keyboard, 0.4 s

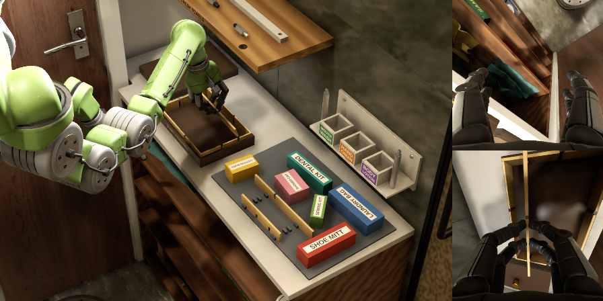R -54 1273 1566, 21 97 15, -83 26 -50, 0, tips 18 -8 146, 18 8 146, -18 8 146, -18 -7 146. L -306 1382 1498, 32 93 19, -93 27 24, 126, tips 18 74 147, 18 -74 147, -18 -74 147, -18 74 147. Base. Camera 2152, -1 68 74, 100 1 0

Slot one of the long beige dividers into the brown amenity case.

R> f7 w1
